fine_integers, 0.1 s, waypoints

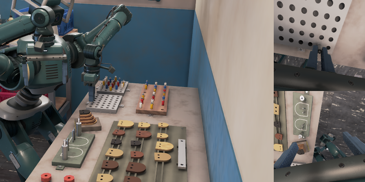R 397 -398 247, 0 0 -100, -71 -71 0, 110. L 312 -17 50, -1 0 -100, 38 -93 -1, 10. Base. Camera 1211 -1290 640, -44 83 -33, 88 48 4
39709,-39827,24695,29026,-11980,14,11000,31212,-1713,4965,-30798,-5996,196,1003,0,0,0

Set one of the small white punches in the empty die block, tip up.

39788,-39774,24698,29026,-11980,13,11000,31289,-1661,4717,-30814,-5827,28,752,40,-36,-3
